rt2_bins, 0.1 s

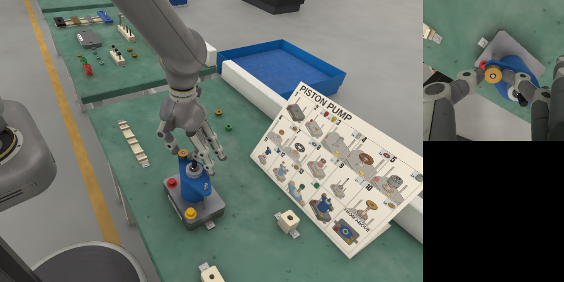R 450 -138 153, 0 0 -100, 46 -89 1, 24, tips 0 -26 176, 30 103 174, 0 22 178, -30 94 177. Base. Camera 150 -566 665, 51 54 -67, 77 -64 6

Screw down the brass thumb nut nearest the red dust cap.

0 128 128 129 128 128 148 211 128 126 128 128 128 128 128 131 128 128 128 128 128 128 128
